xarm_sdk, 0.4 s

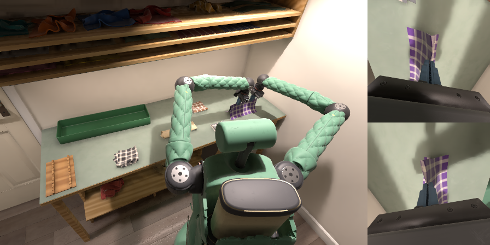R 880 -358 111, 19 10 -98, -86 -46 -22, 2. L 829 -236 112, 21 7 -97, 93 31 22, 2. Base. Camera -416 268 1045, 73 -5 -68, -3 -100 4
right.set_servo_cartesian([880.2, -357.7, 110.9, -167.5, 0.1, -61.9])
right.set_gripper_position(16)
left.set_servo_cartesian([828.9, -235.8, 111.8, 167.2, -0.1, 108.4])
left.set_gripper_position(15)
base.move(0.0, 0.0, 0.0)

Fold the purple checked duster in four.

right.set_servo_cartesian([888.6, -335.3, 131.3, -158.4, 0.7, -52.0])
right.set_gripper_position(0)
left.set_servo_cartesian([841.1, -213.0, 131.9, 158.4, -0.2, 96.1])
left.set_gripper_position(0)
